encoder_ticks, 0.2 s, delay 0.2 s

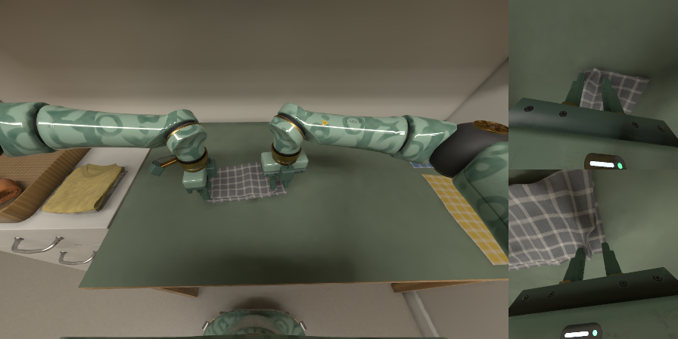R joints 95 25 -91 102 -131 105 36, 487 -75 832, -1 0 -100, 14 -99 0, 30. L joints 107 37 -106 112 -118 90 -35, 466 140 831, -1 -1 -100, 99 11 -1, 30. Torso joints 225. Base. Head 0 50. Camera 194 0 1253, 64 0 -77, 0 -100 0
3131,2335,1009,3203,560,3242,2453,30,3264,2464,838,3324,700,3069,1649,30,225,0,0,2048,2048,2618

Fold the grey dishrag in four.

3175,2324,1022,3182,590,3273,2425,33,3308,2481,844,3336,734,3095,1571,30,225,0,0,2048,2048,2618
